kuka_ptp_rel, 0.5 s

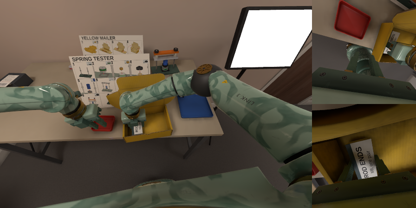R joints 85 -4 -117 74 107 -74 101, 427 50 20, 0 -1 -100, 1 -100 1, 54. L joints 107 52 -125 120 105 -60 81, 395 200 129, 1 -24 -97, 1 -97 24, 30. Torso joints 357. Base. Head -9 53. Camera 133 -11 585, 60 -9 -80, -15 -99 0

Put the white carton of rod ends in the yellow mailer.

R: PTP_REL {A1 -0.20, A2 0.30, A3 -0.01, A4 0.27, A5 -0.27, A6 0.26, A7 -0.44}
R: GRIP(65.2)
